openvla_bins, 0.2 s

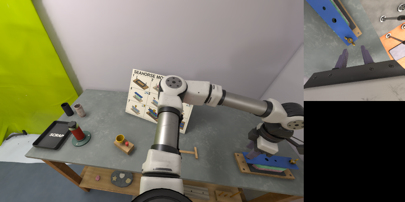R 417 212 512, -1 75 67, -53 56 -64, 40. Base. Camera 621, 0 -76 -66

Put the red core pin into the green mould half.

86 120 128 126 128 128 93 128 128 128
